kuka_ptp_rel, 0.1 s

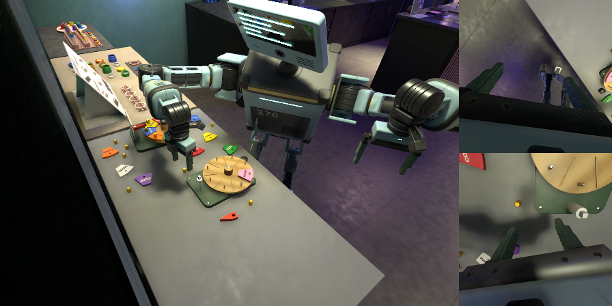R joints 132 55 -94 108 -83 92 -105, 500 -279 98, 0 1 -100, 38 93 1, 67. L joints 151 59 -89 104 -68 111 -131, 457 329 266, 0 0 -100, 0 -100 0, 110. Torso joints 324. Base. Camera 1098 77 740, -73 -22 -65, -32 94 5

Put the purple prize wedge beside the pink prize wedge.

R: PTP_REL {A1 -1.03, A2 1.48, A3 -0.27, A4 -1.99, A5 -1.46, A6 -0.67, A7 -0.25}
